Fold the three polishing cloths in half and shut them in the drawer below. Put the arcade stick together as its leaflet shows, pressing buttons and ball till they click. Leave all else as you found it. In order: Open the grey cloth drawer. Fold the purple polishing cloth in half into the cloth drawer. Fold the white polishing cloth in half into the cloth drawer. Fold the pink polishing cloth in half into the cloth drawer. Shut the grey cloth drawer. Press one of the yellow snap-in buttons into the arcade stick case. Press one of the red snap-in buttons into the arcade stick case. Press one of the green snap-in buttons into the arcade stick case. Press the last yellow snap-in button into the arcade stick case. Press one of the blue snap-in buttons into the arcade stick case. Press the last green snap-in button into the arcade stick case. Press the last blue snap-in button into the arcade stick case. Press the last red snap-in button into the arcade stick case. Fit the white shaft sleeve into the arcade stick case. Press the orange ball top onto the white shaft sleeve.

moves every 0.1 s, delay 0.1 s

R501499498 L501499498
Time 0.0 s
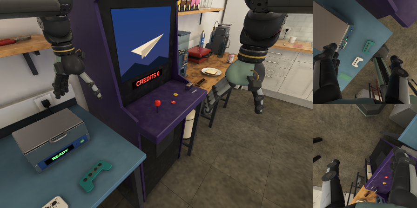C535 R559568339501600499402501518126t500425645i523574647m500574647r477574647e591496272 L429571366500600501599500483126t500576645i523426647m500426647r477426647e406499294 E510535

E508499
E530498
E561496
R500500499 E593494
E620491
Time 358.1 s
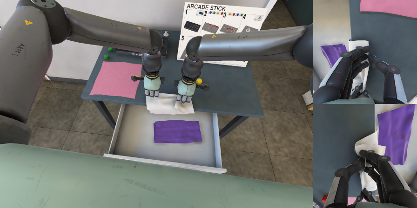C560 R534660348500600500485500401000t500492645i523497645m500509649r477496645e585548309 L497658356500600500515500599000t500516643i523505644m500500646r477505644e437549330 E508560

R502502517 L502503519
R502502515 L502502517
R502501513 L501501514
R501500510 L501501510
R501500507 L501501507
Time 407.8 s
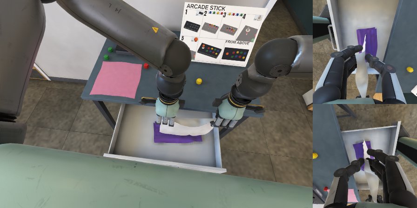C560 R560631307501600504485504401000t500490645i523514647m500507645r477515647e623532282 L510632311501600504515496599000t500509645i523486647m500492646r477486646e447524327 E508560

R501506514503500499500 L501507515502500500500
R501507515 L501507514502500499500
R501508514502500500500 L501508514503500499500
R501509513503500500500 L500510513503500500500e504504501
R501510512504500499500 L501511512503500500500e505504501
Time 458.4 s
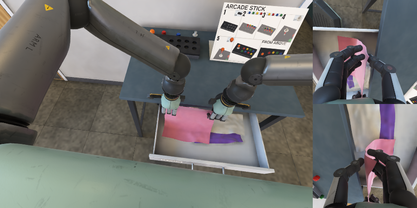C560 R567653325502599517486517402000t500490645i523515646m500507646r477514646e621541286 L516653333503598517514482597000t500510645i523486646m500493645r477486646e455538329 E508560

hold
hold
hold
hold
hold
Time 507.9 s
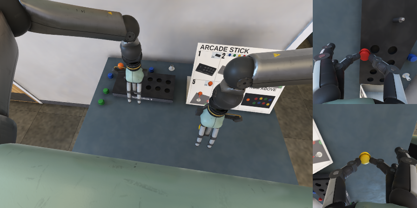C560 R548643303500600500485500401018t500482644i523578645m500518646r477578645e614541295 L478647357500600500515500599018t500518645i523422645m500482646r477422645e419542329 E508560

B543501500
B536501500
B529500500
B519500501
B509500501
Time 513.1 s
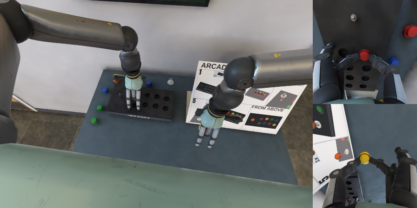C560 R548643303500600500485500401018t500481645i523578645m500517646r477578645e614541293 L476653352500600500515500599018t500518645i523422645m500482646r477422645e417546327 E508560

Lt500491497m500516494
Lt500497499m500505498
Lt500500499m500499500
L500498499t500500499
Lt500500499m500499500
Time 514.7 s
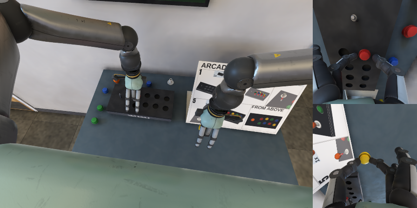C560 R548643303500600500485500401018t500481645i523578645m500517646r477578645e614541293 L476653352500600501515499599037t500528645i523398630m500474646r477399630e416545327 E508560

L500491499
L499486498
L498484497
L496484494
R499499499 L494485489
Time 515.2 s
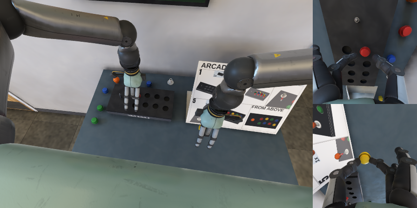C560 R548643303500600500485500401018t500481645i523578645m500517646r477578645e614541293 L476647352500600501515499599037t500528645i523398630m500474646r477397629e415543326 E508560

R495499500 L488490481
R491499501 L482495473e481495492
R486499503 L478496467
R482499504 L476495465
R477499504m500480491 L473497467
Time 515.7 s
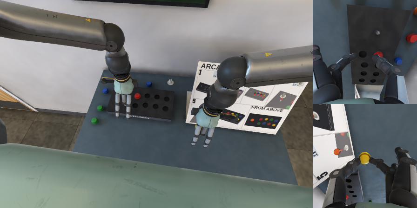C560 R543644305500600500485500401018t500481645i523578645m500517646r477578645e608542297 L466643337500600501515499599037t500528645i523398630m500474646r477397629e401540320 E508560

R474498506 L470499470
R470498507 L465501477
R466498508 L461503484
R462498509 L458505488
R460498510 L457505489e466504468
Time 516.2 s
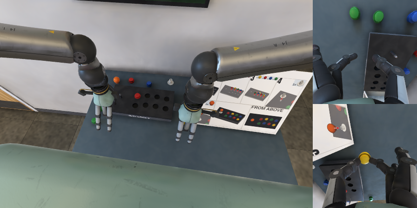C560 R527643309500600500485500401018t500481645i523578645m500517646r477578645e596542305 L449644327500600501515499599037t500528645i523398630m500474646r477397629e386541310 E508560

R460499511e461500513 L458505489e470503468
R461498512e460500511 L461506489
R465498518e462496508 L469510491
R470500524e466490506 L478514493
R476500532e469490504 L488518496e496511492
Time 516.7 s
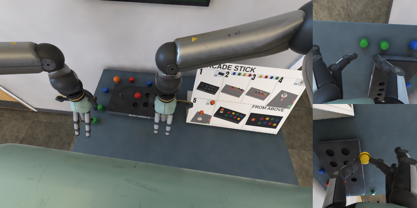C560 R506642319500600500485500401018t500481645i523578645m500517646r477578645e572540312 L427649322500600501515499599037t500528645i523398630m500474646r477397629e369544291 E508560

R480500537e474497503 L495521498500500500500e499515500
R482501536e475504502 L499521498
R482500536e473502501 L501516499
R483501532 L500512498
R485500529 L500508499
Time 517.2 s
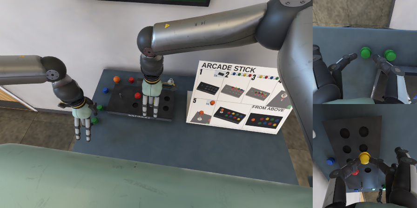C560 R495643337500600500485500401018t500481645i523578645m500517646r477578645e560539313 L426659321500600500515499599037t500528645i523398629m500474646r477397629e369549291 E508560

R488501525 L501504499
R491503521
R494506516e485512500
R496507513
R498507509
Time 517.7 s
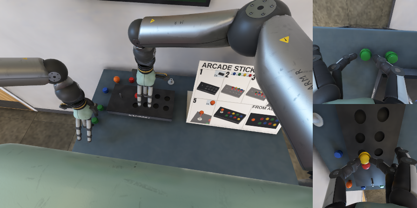C560 R490646351500600500485500401018t500481645i523578645m500517646r477578645e547544312 L426661321500600501515499599037t500528645i523398629m500474646r477397629e370550292 E508560

R498505506
hold
hold
hold
hold
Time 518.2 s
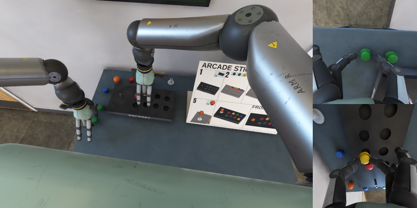C560 R489647352500600500485500401018t500481645i523578645m500517646r477578645e545545312 L426661321500600501515499599037t500528645i523398629m500474646r477397629e370550292 E508560

R501499499
R502499499 L501499499
L502498499
R502499499
hold
hold
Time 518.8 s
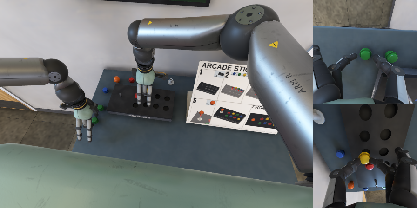C560 R489647353500600500485500401018t500481645i523578645m500517646r477578645e545545312 L426661321500600501515499599037t500528645i523398629m500474646r477397629e370550292 E508560

hold
R501502496 L500500500t500497500m500503500
R501504494 L500500502t500496500m500505500
R501505495 L500500501t500496500
R500505498 Lt500496500m500505500
R501504499 Lt500496500m500505500
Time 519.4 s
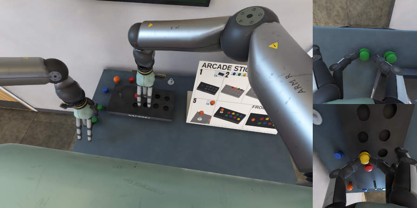C560 R489649351500600500485500401018t500481645i523578645m500517646r477578645e545547312 L426661322501600501515499599029t500525645i523398629m500478646r477397629e370550292 E508560

R501503499 Lt500496500m500505500
R501502499 Lt500496500m500505500
R501502499 Lt500499500m500503499
R501502499 Lt500496499i500503502m500508497r500502501
R501502498 Li500505505r500503503
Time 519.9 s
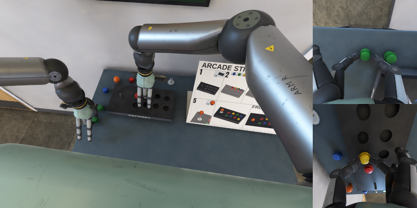C560 R489651352500600500485500401018t500481645i523578645m500517646r477578645e545548312 L426661322500600501515499599023t500522645i523398629m500482647r477397629e370550292 E508560

R501502498 Lt500494498i500505504m500508497r500504503
R501502499 Lt500493498i500505504m500508498r500502502
R501501499 Lt500492497i500506504m500509497r500503502
R501501499 Li500507505m500510497r500505504
Lt500492497i500507504m500512496r500505504
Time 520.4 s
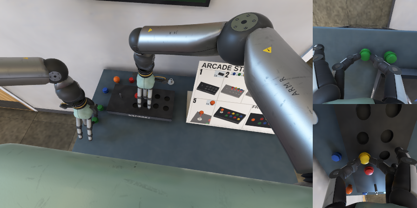C560 R489653351500600500485500401018t500481645i523578645m500517646r477578645e545549312 L426661322500600501515499599019t500521644i523405635m500484646r477403634e370550292 E508560

Lt500491497i500506504m500514495r500506504
Li500506504m500515494r500503502
Lt500490497i500505503m500516494r500502502
L501499499t500489496i500506503m500517493r500504503
R501501498 L501494499i500505503m500518493r500504502
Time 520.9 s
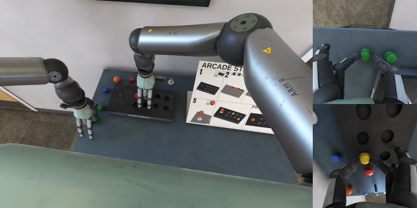C560 R489653352500600500485500401018t500481645i523578645m500517646r477578645e544549312 L426661322500600501515499599019t500520644i523414641m500484646r477409638e370550292 E508560

R501502498 L501488499i500505502r500502501
R501502498 L501483499
R501502499 L501481499
R501502499 L500480499i500502501
R501502499 L501480499
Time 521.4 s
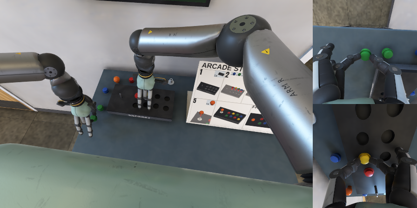C560 R489654351500600500485500401018t500481645i523578645m500517646r477578645e544550312 L426655322501600501515499599019t500520644i523421644m500484646r477415643e369548290 E508560

R501503499 L501482499
R501504499 L501486499
L501492500
hold
hold
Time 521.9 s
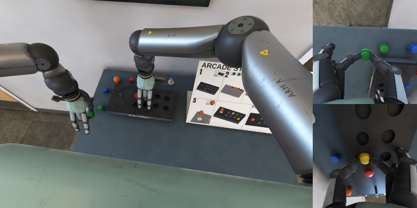C560 R489654352500600500485500401018t500481645i523578645m500517646r477578645e544550313 L426647322501600501515499599019t500520644i523423645m500484646r477416643e367546289 E508560

hold
R501502499
R501500498
R501498498
R501497499
hold
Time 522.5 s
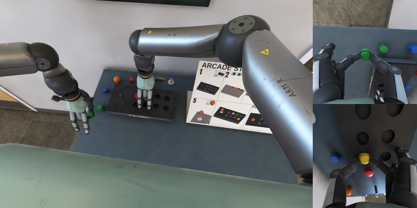C560 R489654351500600500485500401018t500481645i523578645m500517646r477578645e544550312 L426647322500600501515499599019t500520644i523423645m500484646r477416643e368546288 E508560

hold
hold
hold
R501497498
R501494498
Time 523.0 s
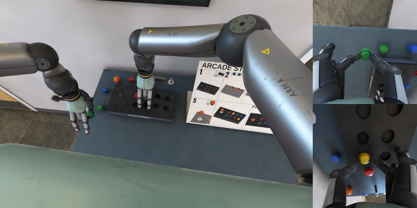C560 R489654352500600500485500401018t500481645i523578645m500517646r477578645e544550312 L426647322500600501515499599019t500520644i523423645m500484646r477416643e368546288 E508560

R501493499
R501494499
hold
hold
hold
R501501498
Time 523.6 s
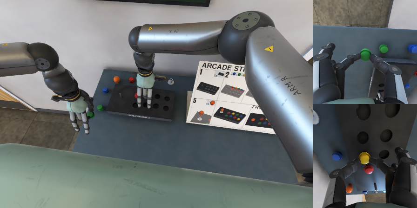C560 R489651352500600500485500401018t500481645i523578645m500517646r477578645e545548312 L426647322500600501515499599019t500520644i523423645m500484646r477416643e368546288 E508560

R501503498
R501504499
R501504499
R501504499
R501503499
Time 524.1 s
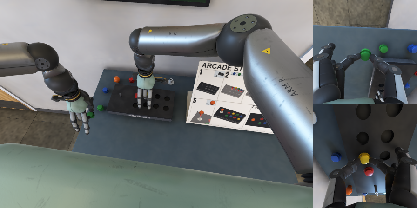C560 R489654351500600500485500401018t500481645i523578645m500517646r477578645e544549312 L426647322500600501515499599019t500520644i523423645m500484646r477416643e368546288 E508560

R501503498
R501503498
R501504498
R501505499
R501506499
